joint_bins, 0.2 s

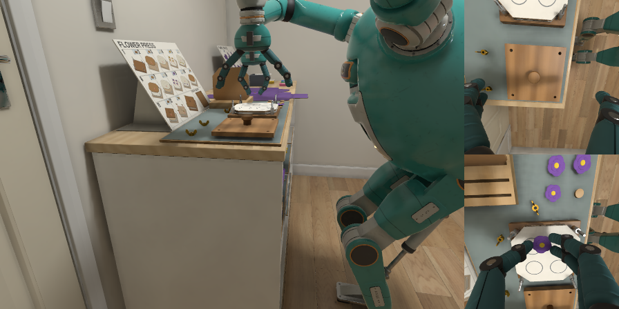R joints 132 59 -93 110 108 -79 -105, 457 -88 889, -2 -1 -100, -100 -2 2, 25, tips 0 -22 146, 12 19 146, -12 21 146. L joints 150 81 -110 124 -64 71 -115, 418 178 934, 0 -9 -100, -100 -1 0, 126, tips 0 91 135, 12 -90 136, -12 -90 136. Torso joints 366. Base. Camera 294 923 1016, 23 -91 -34, -97 -23 -4

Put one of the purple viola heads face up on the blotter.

125 114 128 110 126 129 124 21 128 128 128 128 128 128 128 128 128 128 128 129 128 128 128 128 255 128 128 128 128 128 128 128 128 128 128 128 128 128
